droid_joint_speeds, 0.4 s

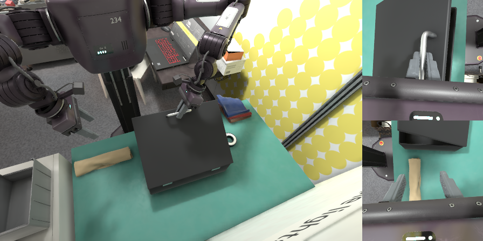R joints 122 63 -105 127 -71 28 70, 389 -152 366, 0 37 -93, 100 -1 0, 62. L joints 107 72 -109 128 -57 14 48, 397 156 279, 8 -49 -87, -98 14 -17, 10. Torso joints 809. Base. Camera 776 -58 848, -50 30 -82, 44 90 6

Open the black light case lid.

[0.00, 0.00, 0.00, 0.00, 0.00, 0.00, 0.00, 0.43, 0.08, -0.17, 0.12, -0.21, -0.11, 0.18, 0.05, 1.00, 0.000, 0.000, 0.000, 0.000]
